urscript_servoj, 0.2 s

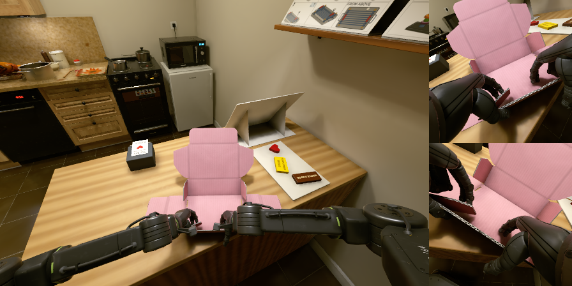R joints 55 41 -92 117 31 -67 94, 404 -58 866, -22 25 -94, 97 -2 -24, 66, tips 13 0 105, 20 79 105, 5 79 105, -8 34 55, -18 33 50. L joints 39 42 -75 121 20 -64 87, 414 46 890, -9 -36 -93, -100 2 8, 26, tips 12 -23 103, 19 -66 105, 5 -58 104, -8 -34 53, -17 -33 48. Torso joints 802. Base. Head -4 39. Camera 136 -5 1484, 78 -5 -63, -7 -100 0
servoj([0.9526, 0.7087, -1.6044, 2.0434, 0.5369, -1.1667, 1.6374]) # right
rq_move(46) # right
set_thumb([0.013, 0.000, 0.105]) # right
set_index([0.020, 0.079, 0.105]) # right
set_middle([0.005, 0.079, 0.105]) # right
set_ring([-0.008, 0.034, 0.055]) # right
set_little([-0.018, 0.033, 0.050]) # right
servoj([0.6810, 0.7397, -1.3128, 2.1199, 0.3425, -1.1257, 1.5204]) # left
rq_move(172) # left
set_thumb([0.012, -0.023, 0.103]) # left
set_index([0.019, -0.066, 0.105]) # left
set_middle([0.005, -0.058, 0.104]) # left
set_ring([-0.008, -0.034, 0.053]) # left
set_little([-0.017, -0.033, 0.048]) # left
set_torso([0.802])
set_base([0.000, 0.000, 0.0000])
set_head([-0.0668, 0.6805])

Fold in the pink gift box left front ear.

servoj([0.9495, 0.7056, -1.6065, 2.0248, 0.5573, -1.1524, 1.6268]) # right
rq_move(27) # right
set_index([0.020, 0.078, 0.105]) # right
set_middle([0.004, 0.091, 0.105]) # right
set_little([-0.017, 0.032, 0.049]) # right
servoj([0.6779, 0.7281, -1.3145, 2.1278, 0.3347, -1.1430, 1.5271]) # left
rq_move(220) # left
set_thumb([0.013, -0.031, 0.101]) # left
set_index([0.019, -0.059, 0.104]) # left
set_middle([0.005, -0.048, 0.102]) # left
set_ring([-0.008, -0.034, 0.052]) # left
set_little([-0.018, -0.033, 0.047]) # left
